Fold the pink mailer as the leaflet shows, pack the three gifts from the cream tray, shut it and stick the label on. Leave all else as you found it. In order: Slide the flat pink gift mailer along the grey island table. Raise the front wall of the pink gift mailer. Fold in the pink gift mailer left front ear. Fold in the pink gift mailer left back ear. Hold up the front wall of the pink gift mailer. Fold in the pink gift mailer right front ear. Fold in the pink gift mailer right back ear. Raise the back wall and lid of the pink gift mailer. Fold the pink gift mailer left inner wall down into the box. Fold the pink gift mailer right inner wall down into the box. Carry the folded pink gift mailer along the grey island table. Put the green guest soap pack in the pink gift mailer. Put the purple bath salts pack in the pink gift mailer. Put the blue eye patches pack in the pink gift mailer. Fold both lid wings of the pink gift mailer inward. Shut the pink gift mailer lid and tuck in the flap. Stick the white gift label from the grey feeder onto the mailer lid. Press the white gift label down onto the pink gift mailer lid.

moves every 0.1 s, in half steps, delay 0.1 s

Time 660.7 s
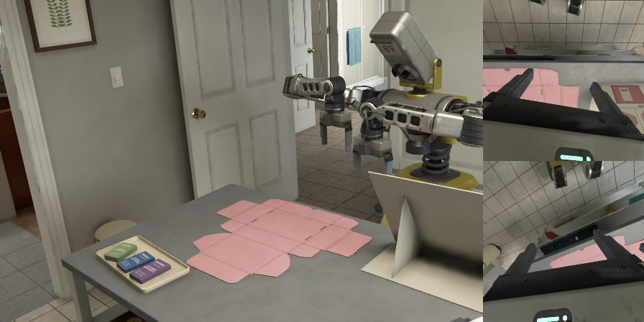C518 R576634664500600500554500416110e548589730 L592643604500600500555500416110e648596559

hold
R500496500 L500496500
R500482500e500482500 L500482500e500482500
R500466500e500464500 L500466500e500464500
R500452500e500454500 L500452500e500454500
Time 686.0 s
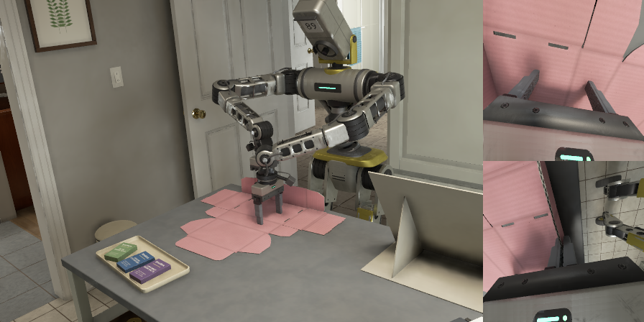C518 R511668664499600498566502575003e477587723 L511678620500600500433500426090e581603618

hold
hold
L523478501498498499470
L546446507
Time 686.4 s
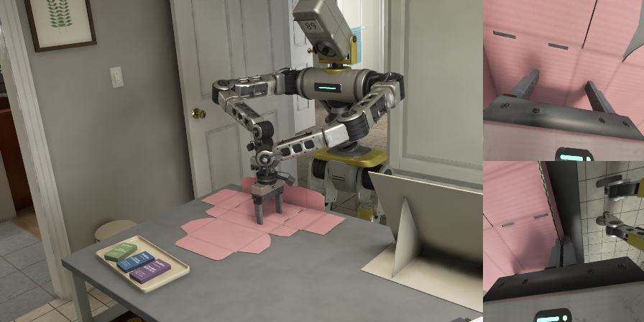C518 R511668665499600498566502575003e477587723 L512677620500600500433500426087e581603618

L556428507
L565432503
L573440499
L580446496
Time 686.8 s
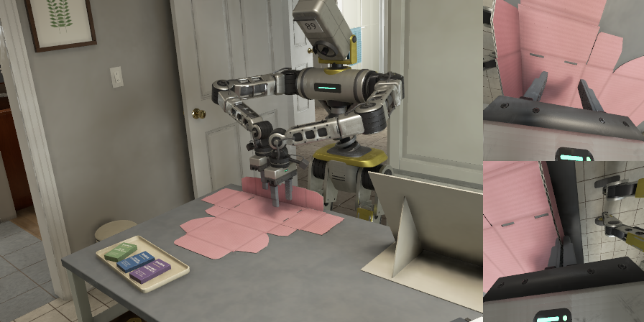C518 R511668665500600499567501574003e477587723 L524663622499600499433499426060e592596609

L582454497
L583462503e575474476
L583480513e570480482
L579504520
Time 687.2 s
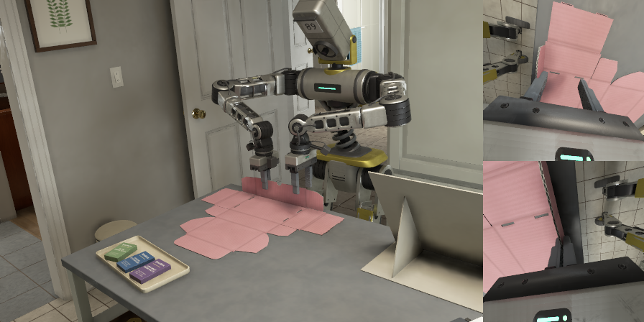C518 R511668665500600499567501574003e477587723 L542654622499600499433499426060e609590603

L549544514
L513574502
L479556478
L458522462
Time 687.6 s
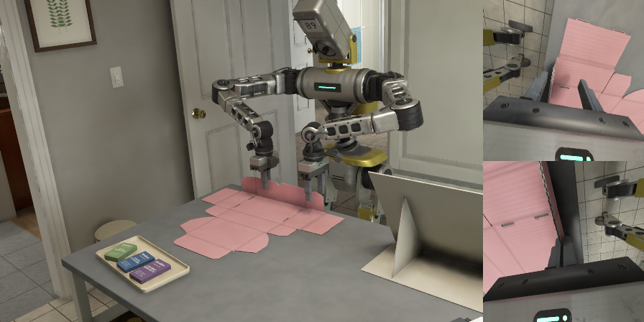C518 R511668665500600499567501574003e477587723 L549665623500600500433500426060e617594601

L443504466
L437502482
L436500502
L438498523e439500519
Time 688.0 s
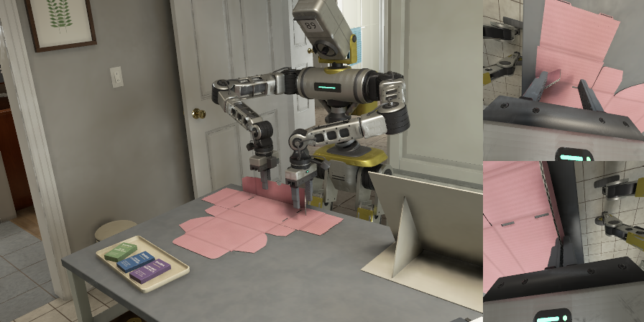C518 R511668665500600499568501574003e477587723 L537666618501600500433500426060e608596603

L449500543e446498519
L464500553e457498517
L483500556
L499500555
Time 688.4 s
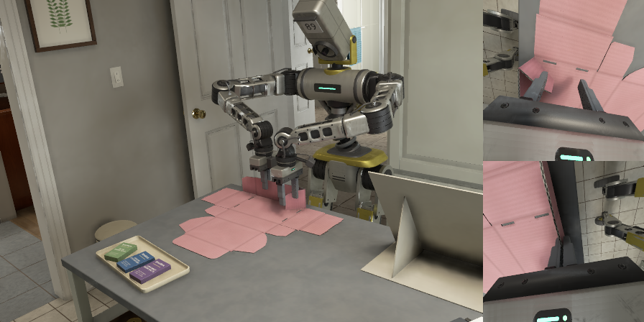C518 R511668665500600499568501574002e477587723 L528666627500600500433500426060e596596607

L508500542
L508500524
L505500511
L498500503503500499500
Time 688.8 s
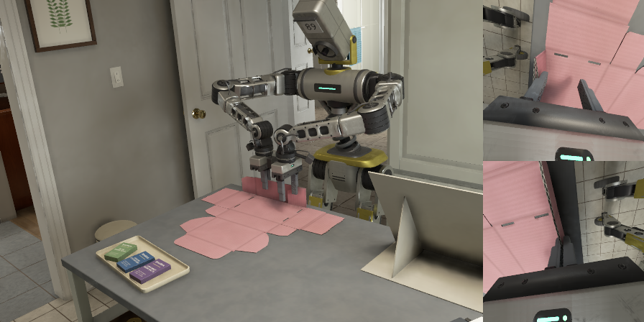C518 R511668666500600499567501575003e477587724 L529666634500600499433499426059e594596608

L474500478
L452498450
L444500433
L452500431502500501460
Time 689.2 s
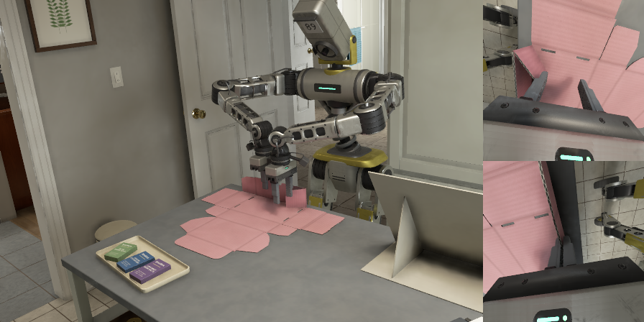C518 R511668666500600500567500575003e477587723 L522665627500600500433500426060e592597610

L480502426506500509460
L510504422512500515460
L530506417515500517476e562506469
L536508418515500517500
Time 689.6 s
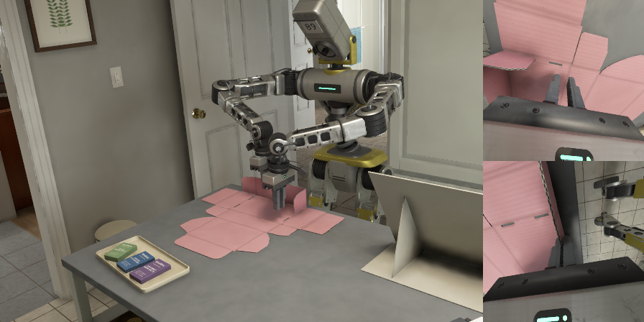C518 R511668666500600500567500574003e477587723 L520666611493600506433500426001e593599609

L539508418516500518500
L541508419516500518500
R499502502495500494500 L538510422515500517500
R496498502491500489500 L534518432513500516500
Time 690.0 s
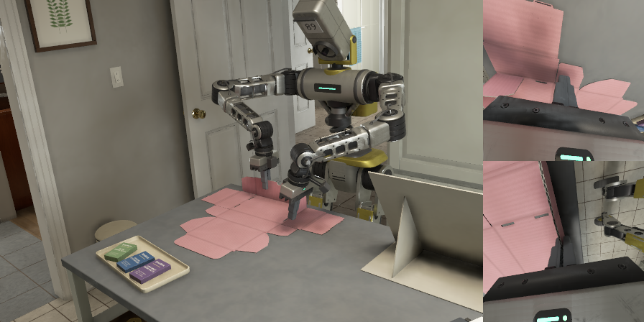C518 R511668666500600499567501574003e477587723 L529667594480596518433500426000e606601605

R495498504488500485500 L527536453511500512500
R495498504487500484500 L517552475507500507500
R496500502 L501540496
L489514509
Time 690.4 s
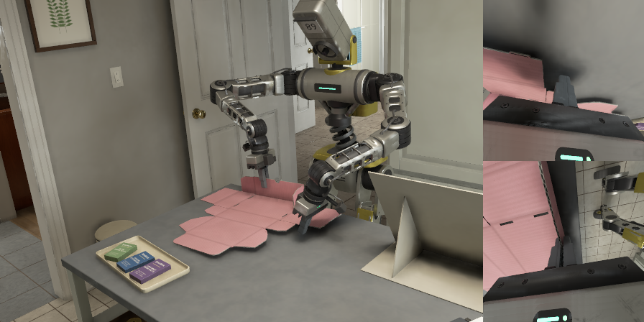C518 R510667666508599492567500574002e474588730 L534676585473593525433501426000e610607605

L489500509
hold
hold
hold
L482500516e489494502
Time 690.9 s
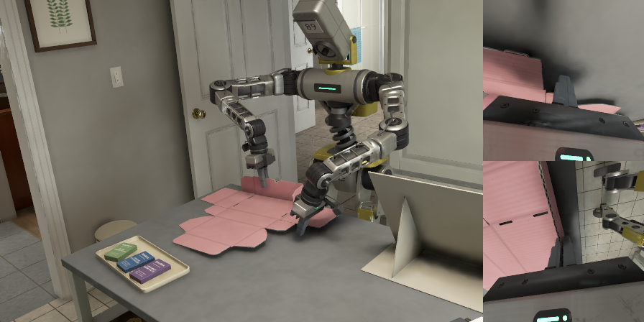C518 R510667666509599492567500574003e474588731 L532676586473593525433500426000e609608606

L464500531e477496506
R501504498503500502500 L469498527e484498506
R505508496509500508500 L487496513e496498502
R507508493511500512500 L494492505498500499500e498492499
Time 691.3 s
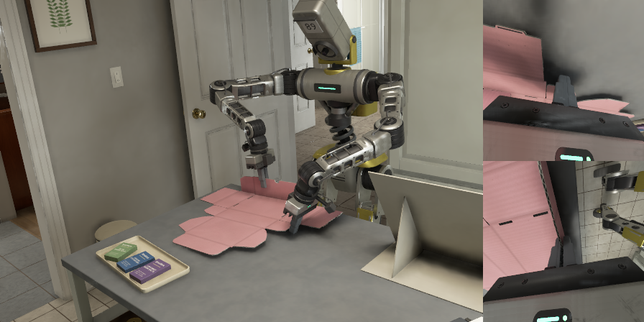C518 R510668667508599493567500574003e474588730 L527676591473593525433500426000e606608606

R506504495509500511500 L492484509496500495500
R502504497506498509500 L483466518489500488500
R501504496504498505500 L473454525484500482500
L465458534480500477500
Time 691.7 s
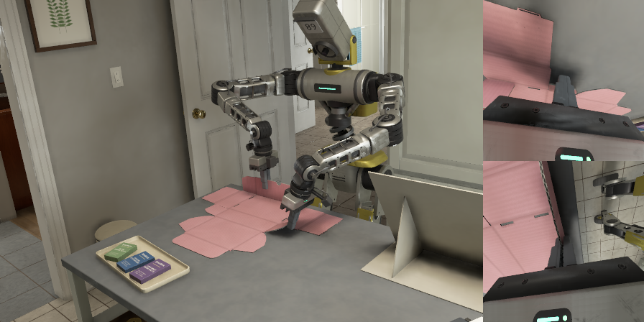C518 R511668666501600499568500573003e476588725 L525672592477595520433500426000e604604606

L460472538478500475500
L456488540478500475500
L453502541481500478500
R500504500 L453520541489500488500
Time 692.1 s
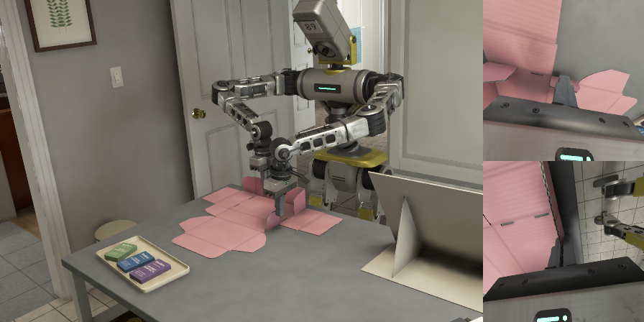C518 R511668666500600499568500573003e477588724 L517665600494600505433500426000e590598611

L458534537
L469546527
L479548520500502500500
L489538509
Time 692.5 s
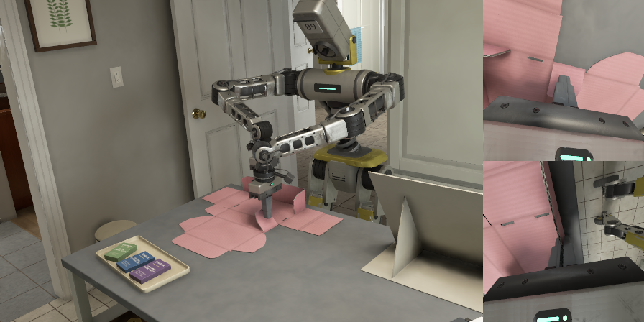C518 R511668665500600499568500573003e477588724 L508672608500600500433500425000e578601620

L496524502
L498512499
L501504503
L508470513e519474476
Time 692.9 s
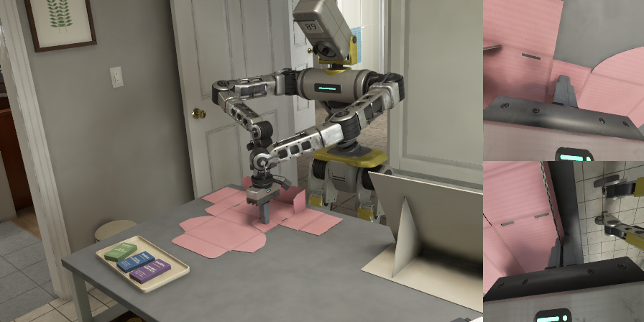C518 R511668666500600499568501573003e477588724 L507676609500600500433500426000e575604623

L519434530500500500540e533456459
L534424542e544454453
L548438554e549464456
L559452562e551468460
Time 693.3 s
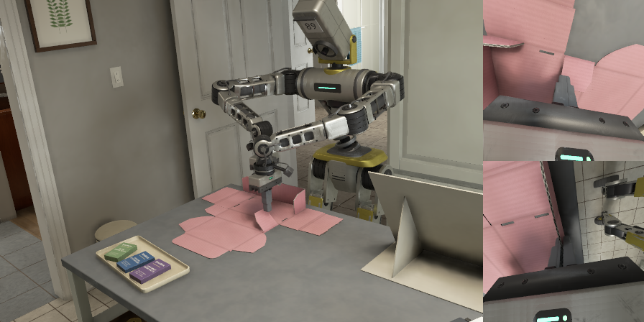C518 R511668665500600499568500573003e477587724 L511666615500600499433499426000e582597616

L563460567e546472468
L567468569e541478475
L567472569
L570488572
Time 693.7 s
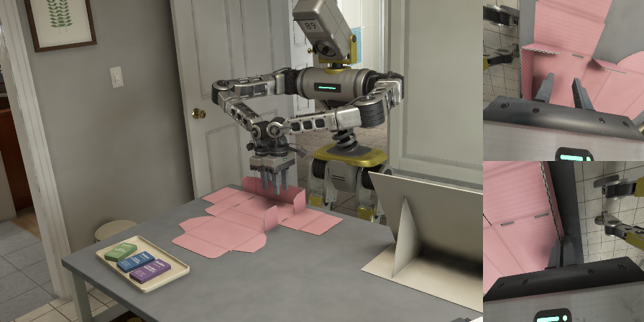C518 R511668665500600499568500574003e477587724 L524656629499600499433499426040e593591609

L565504568
L542532545
L514552515
L502562501
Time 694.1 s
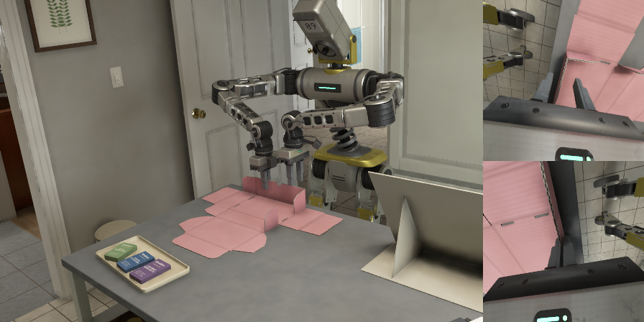C518 R511668665500600499568501574003e477587724 L536657642499600499433499426040e598592606

L500558500e494526505
L500536500e495514504
Le496504502
hold
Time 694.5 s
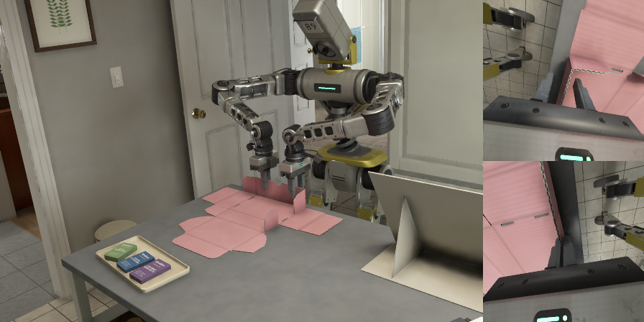C518 R511668665500600499568500574003e477588724 L537669643500600500433500426040e597597607

L500500500500500500460
hold
hold
hold
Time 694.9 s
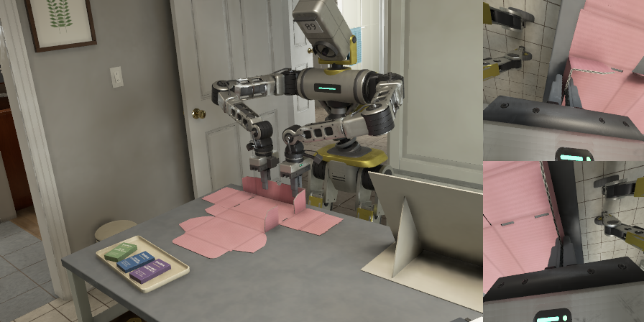C518 R511668666500600499567500574003e477588724 L536669642500600499433499426003e597597607

hold
hold
R500500500500500500500
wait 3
R500500500500500500521
hold
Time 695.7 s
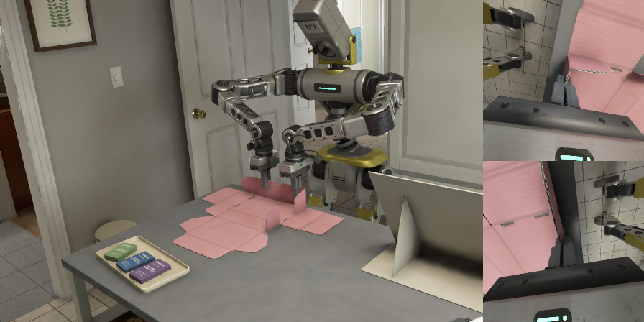C518 R511668666500600499567501574007e477588724 L536669643500600499433499426003e597597607

hold
hold
R489498502500500500536
R464492507502500501500
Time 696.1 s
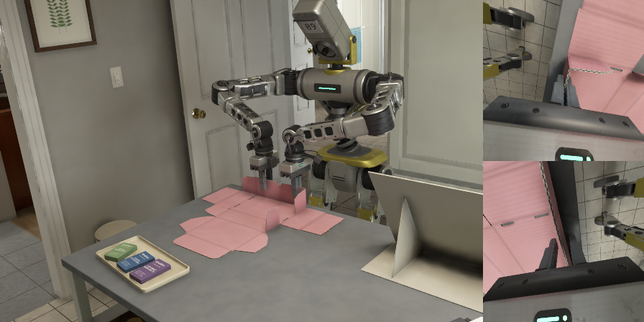C518 R511668666500600499567501574037e477588724 L537669643500600499433499426003e597597607

R441488516
R436490527
R438494538
R440496546
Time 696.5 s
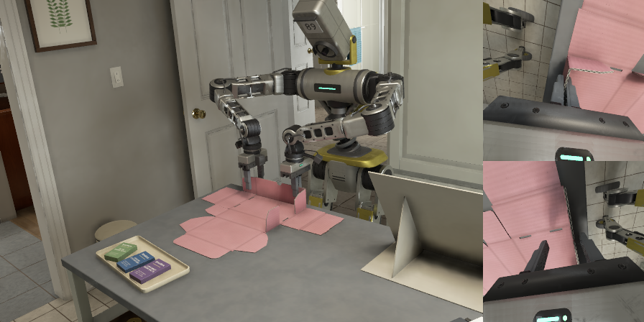C518 R499666670500600500567500574060e474586731 L537669643500600499433499426003e597597607

R444498532
R451500493e499496504
R462500457e506496466
R477500438
